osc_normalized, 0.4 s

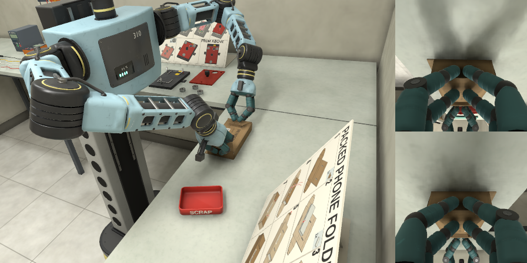R 402 21 41, -7 54 -84, -99 -13 0, 4, tips 19 -10 131, 19 10 131, -19 10 131, -19 -10 131. L 380 189 42, 7 -54 -84, 99 13 0, 3, tips 19 10 131, 19 -9 131, -19 -10 131, -19 10 131. Base. Camera 787 -584 572, -51 66 -55, 83 55 -10

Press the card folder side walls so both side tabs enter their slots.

[0.002, -0.001, -0.023, -0.043, 0.001, 0.000, 0.93, 0.000, 0.000, 0.000, 0.000, 0.000, 0.000, 0.000, 0.000, 0.000, 0.000, 0.000, 0.000, -0.005, -0.003, -0.025, 0.041, 0.003, -0.001, 0.91, 0.000, 0.000, 0.000, 0.000, -0.007, -0.002, 0.000, 0.000, 0.000, 0.000, 0.000, 0.000, 0.000, 0.000, 0.000]
